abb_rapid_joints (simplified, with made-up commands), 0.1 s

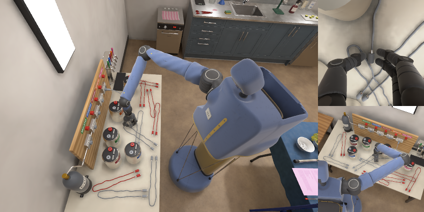R joints 81 58 -119 104 -55 -13 -60, 619 -437 30, -1 0 -100, -98 -22 1, 27, tips 0 -26 177, 15 24 178, -15 24 178. Torso joints 817. Base. Camera 657 349 1460, -21 -53 -82, -95 29 6
MoveAbsJ [81.5,58.4,-119.5,103.8,-55.1,-12.5,-59.8], v10, fine, tool0;
g_MoveTo 26.8;
Set_thumb [0.0,-25.5,176.8];
Set_index [15.2,24.0,178.0];
Set_middle [-15.2,23.6,178.2];
Set_torso [817.2];
Set_base [0.0,0.0,0.0];

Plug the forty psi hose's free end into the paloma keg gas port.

MoveAbsJ [80.8,58.3,-119.5,103.3,-54.3,-12.8,-60.2], v50, fine, tool0;
g_MoveTo 27.2;
Set_thumb [0.0,-25.7,176.8];
Set_index [15.2,24.5,178.6];
Set_middle [-15.2,24.5,178.5];
